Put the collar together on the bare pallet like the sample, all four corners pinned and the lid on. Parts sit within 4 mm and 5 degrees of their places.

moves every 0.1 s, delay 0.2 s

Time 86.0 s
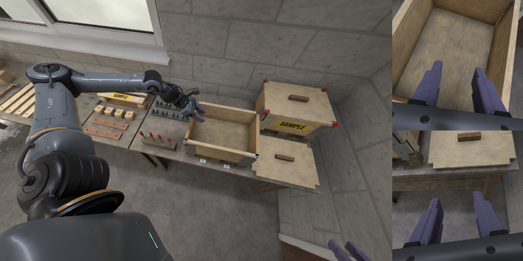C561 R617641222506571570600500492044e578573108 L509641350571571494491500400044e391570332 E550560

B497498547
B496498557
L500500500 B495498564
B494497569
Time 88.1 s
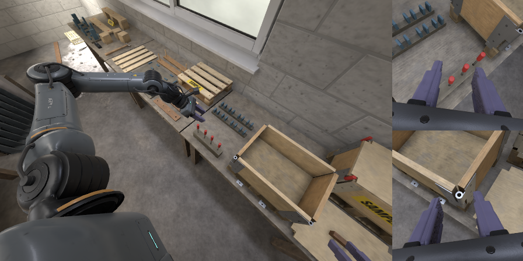C561 R617641223506571570600500492044e579573109 L509641350571571494492500400044e391570332 E550560

E396505
E381505
E382505
E401504
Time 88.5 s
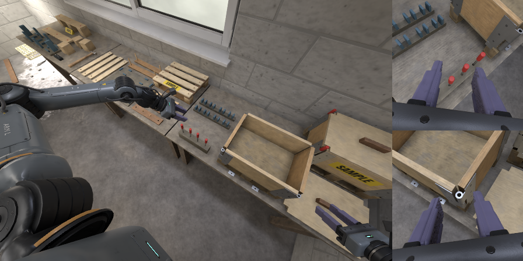C561 R616641247492571570599500512044e602573127 L485641350570571508512500401044e373570308 E538561

E434503
hold
hold
hold
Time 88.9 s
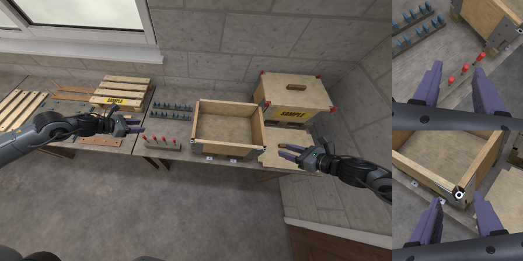C563 R594640303458571557581500559044e640573192 L429640328557571542559500419044e352570236 E509562

hold
hold
hold
R490501501500500500492
R479501503
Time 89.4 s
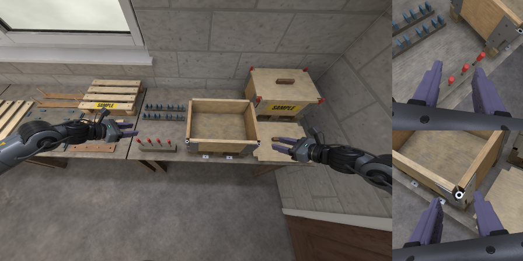C563 R591640307456571555578500563044e642572199 L424640325555571544563500422044e352569229 E506562

R466502505
R456503506
R451504506501501501500
R450504506
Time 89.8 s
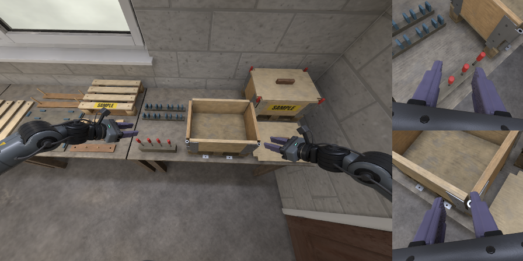C563 R580641309456571555578500563036e642575203 L424640325555571544563500422044e352569229 E506562

R450504506
R450503506
R450503506
R450503506501500501500e483516537
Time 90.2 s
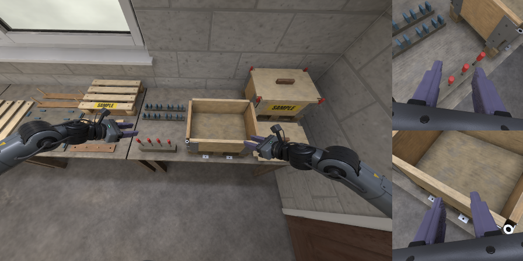C563 R557643312456570556578500562036e639583215 L424640325555571544563500422044e352569229 E506562

R451503506e480516537
R451503507
R450503506
R450503506501501500500
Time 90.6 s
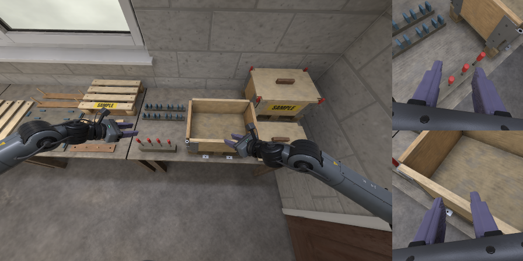C563 R535644314455569557578500562036e631591232 L424640325555571544563500422044e352569229 E506562

R451503507
R451503506
R451503506500500501500
R451504506
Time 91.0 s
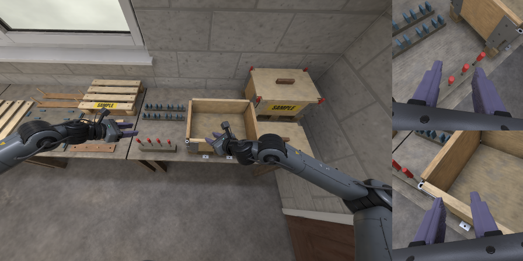C563 R513645317456569558579499562036e617600248 L424640325555571544563500422044e352569229 E506562

R451504506
R451504506501501500500
R451506506
R451509506501500501500
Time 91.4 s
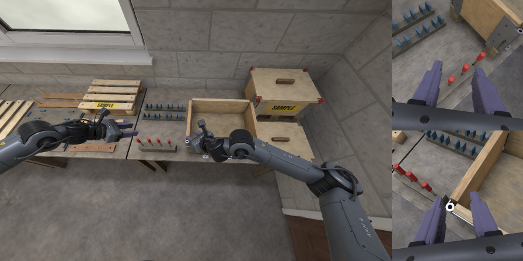C563 R491647320455568558579500561036e600605261 L424640325555571544563500422044e352569229 E506562

R453514506
R457521505
R465530504
R474535503
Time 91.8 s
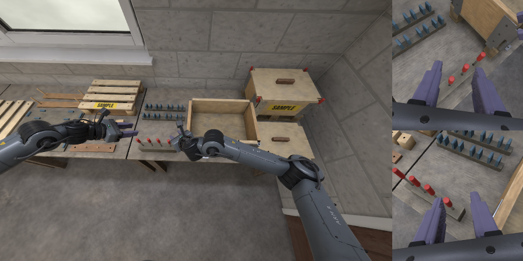C563 R469652323455567558579500561036e580609268 L424640325555571544563500422044e352569229 E506562

R486531502
R495523501501501501500
R500513500
R501505500500500500500
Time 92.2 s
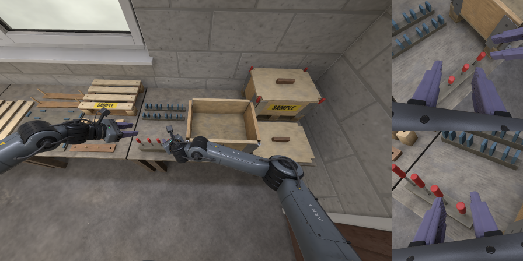C563 R459666324455567559579500561036e569612269 L424640325555571544563500422044e352569229 E506562

hold
hold
hold
hold
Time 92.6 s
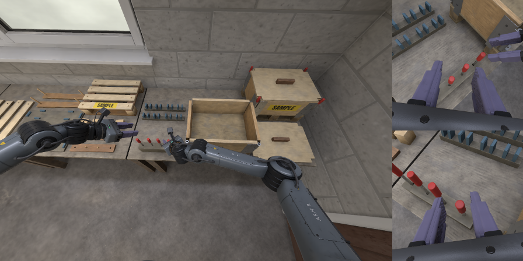C563 R459668324455567559580500561036e568613268 L424640325555571544563500422044e352569229 E506562

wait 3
R499505502
R498511504
R496517506
R495520507500500500464
R495516506
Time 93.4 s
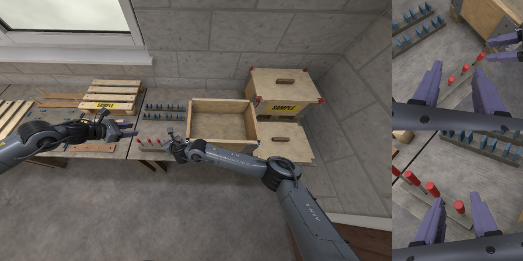C563 R459670325455567559580500560036e568614268 L424640325555571544563500422044e352569229 E506562

R497512503
R499506502
hold
hold
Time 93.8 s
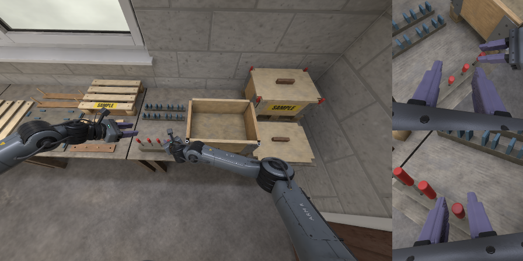C563 R457677327455567559580500560029e564615268 L424640325555571544563500422044e352569229 E506562

hold
hold
R500489500
R500476500
R500462501
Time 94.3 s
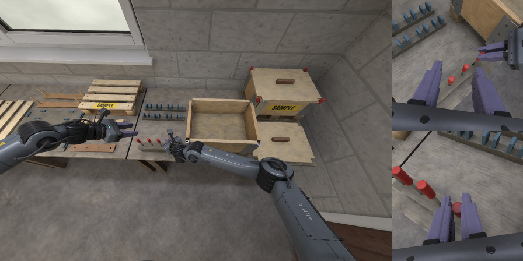C563 R457678328455567559580500560015e563615268 L424640325555571544563500422044e352569229 E506562

R500452500
R502447502
R506447503
R512448506500501500500
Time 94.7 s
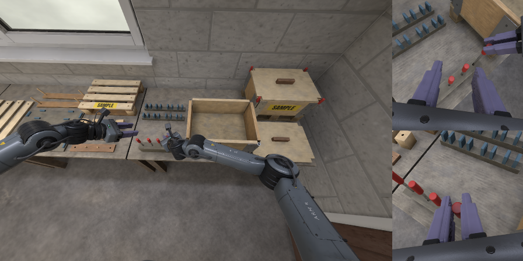C563 R457662327455567559580500560015e566611270 L424640325555571544563500422044e352569229 E506562

R517450509500502500500
R523453512500502500500
R528456514499503500500
R533461516499503500500
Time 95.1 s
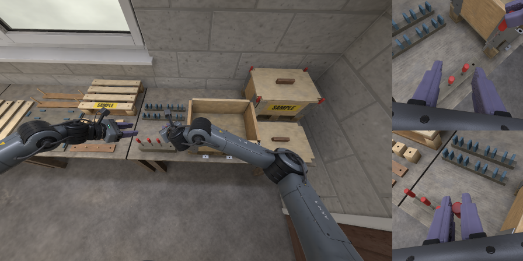C563 R462639330456567560581500559015e568605273 L424640325555571544563500422044e352569229 E506562

R537466518500504500500
R541472520500504500500
R544478522500504500500
R546484523500505499500
